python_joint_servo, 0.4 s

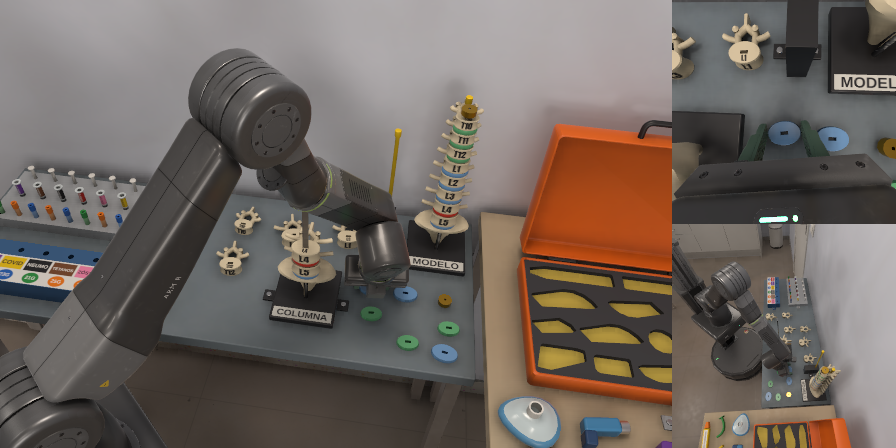R joints 1 55 81 37 32 -78, 635 10 16, 28 31 -91, 74 -67 0, 47. Torso joints 413. Base. Camera 110 -445 903, 47 50 -72, 75 -66 3
arm.servo_j([0.015, 0.963, 1.408, 0.638, 0.564, -1.358])
arm.gripper.move(0.047)
torso.move(0.413)
base.move(0.000, 0.000, 0.000)

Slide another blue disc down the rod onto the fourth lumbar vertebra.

arm.servo_j([0.015, 0.882, 1.417, 0.574, 0.621, -1.274])
arm.gripper.move(0.043)
